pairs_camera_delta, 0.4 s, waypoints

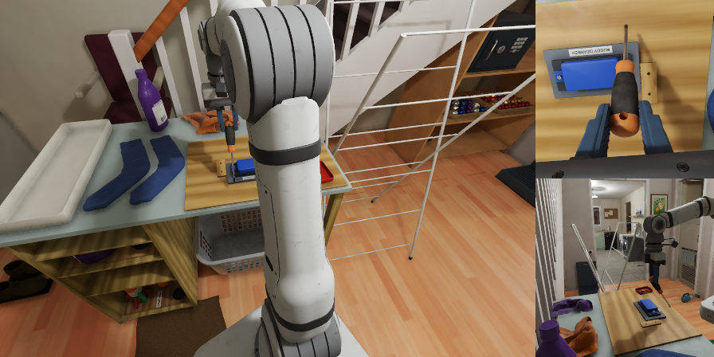R -110 -150 687, 1 72 70, -98 15 -14, 27. Camera 567, 0 -71 -70

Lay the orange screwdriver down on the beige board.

position x=+1 y=+0 z=+0 rotation rx=+0.1 ry=+36.2 rz=+34.6 grip=-9
